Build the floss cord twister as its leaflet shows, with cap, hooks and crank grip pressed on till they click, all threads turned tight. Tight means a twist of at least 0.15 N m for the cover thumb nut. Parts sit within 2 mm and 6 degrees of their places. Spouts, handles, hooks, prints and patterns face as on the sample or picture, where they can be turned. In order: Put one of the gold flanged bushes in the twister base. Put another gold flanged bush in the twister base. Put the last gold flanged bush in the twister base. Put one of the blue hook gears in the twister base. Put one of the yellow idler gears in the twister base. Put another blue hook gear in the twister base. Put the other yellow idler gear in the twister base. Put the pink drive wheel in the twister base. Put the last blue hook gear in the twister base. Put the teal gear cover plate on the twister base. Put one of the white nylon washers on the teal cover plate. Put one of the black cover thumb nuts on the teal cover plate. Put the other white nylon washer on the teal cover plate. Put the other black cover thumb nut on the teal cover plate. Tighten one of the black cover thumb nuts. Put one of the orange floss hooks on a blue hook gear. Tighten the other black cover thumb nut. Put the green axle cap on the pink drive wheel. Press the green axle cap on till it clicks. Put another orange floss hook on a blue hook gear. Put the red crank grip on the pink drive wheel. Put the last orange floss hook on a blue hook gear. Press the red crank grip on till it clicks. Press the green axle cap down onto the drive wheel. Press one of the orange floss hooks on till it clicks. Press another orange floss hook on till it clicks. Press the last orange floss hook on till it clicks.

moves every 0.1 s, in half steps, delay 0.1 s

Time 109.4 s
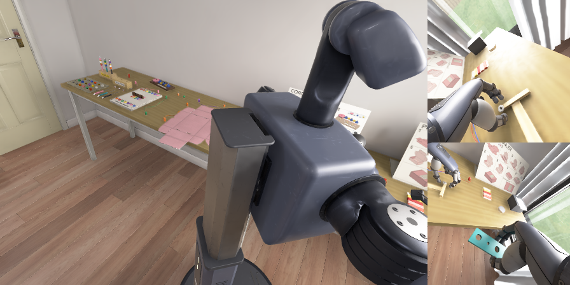C536 R678650340500600500591500541032t515524624i523571625m506571625r490541559l479540554e644580252 L688679427500600500416500554030t514476624i524431625m506430625r490460566l478461559e595613463

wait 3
Lt501491500i500508500m500508500
Lt501497500i499501500m500501500
Lt501496500i499501500m500501500r500500499l501500499
Lt500496500i500505500m500505500r500500501l501500500
Li500505500m500505500
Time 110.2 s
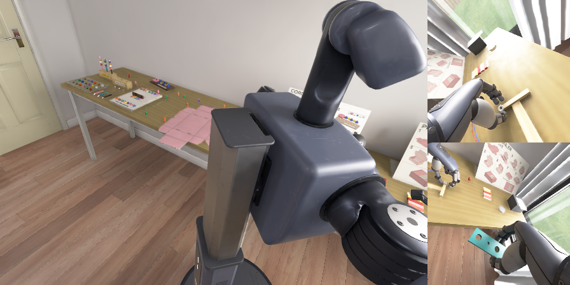C536 R678650340500600500591500541032t515524624i523571625m506571625r490541559l479540554e644580252 L688679427500600500416500554023t515471624i523433625m506433625r490460565l479461559e595613463

Lt500496500i500505500m500505500r500500501l500500501
Lm500501500
Lt500497499i500502499m500501499r500500498l500500499
Lt500498500i500502500m500503500r501500500l501500500
Lt500498500m500501500r500500499l500500499
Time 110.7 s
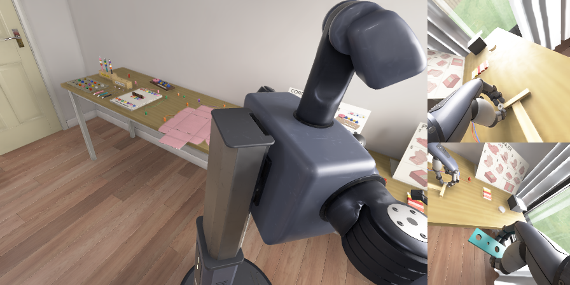C536 R678650340500600500591500541032t515524624i523571625m506571625r490541559l479540554e644580252 L688679427500600500416500554012t515466624i524440625m506439625r490460565l479461559e595613463

Lt500498499i500501500r500500499l500500499
Lt500497499i500502499m500501499r500500498l500500498
L500496500t500497499m500502499r500500498
L500488500
L500474500i500501500r500499499
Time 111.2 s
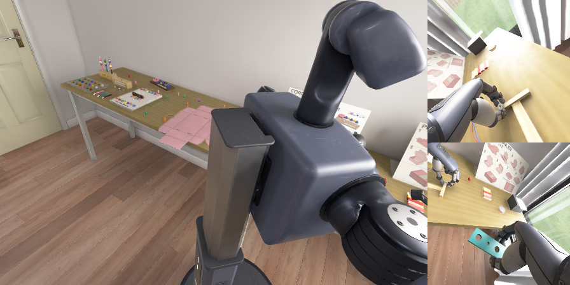C536 R678650340500600500591500541032t515524624i523571625m506571625r490541559l479540554e644580252 L688678427500600500416500554010t516465624i524441625m506440625r490460564l479461557e595612464

L500458500
L500438500l500499499e497468518
L500420500e501458522
L498424499
L498448499
